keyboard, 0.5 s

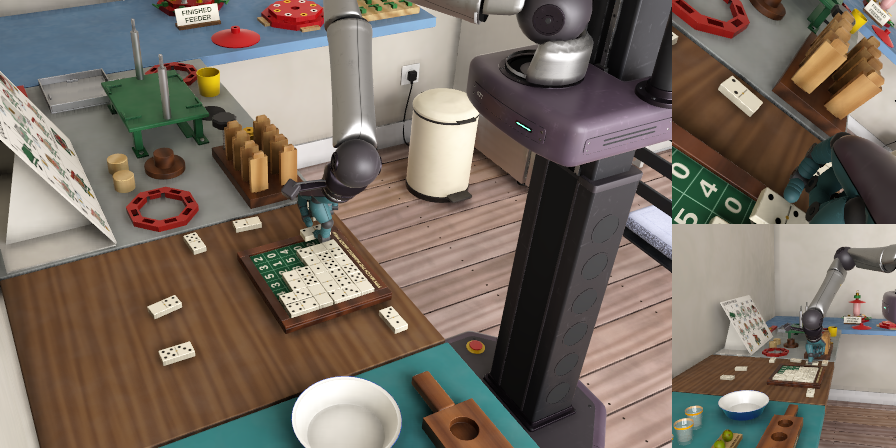R -17 836 1131, 0 100 0, -46 0 89, 11, tips 18 29 107, 18 64 108, 6 45 63, -10 42 56, -22 42 51. Base. Camera 869, 2 58 81, 100 -3 0

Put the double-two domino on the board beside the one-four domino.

> d2 f10 s2 q1 x11
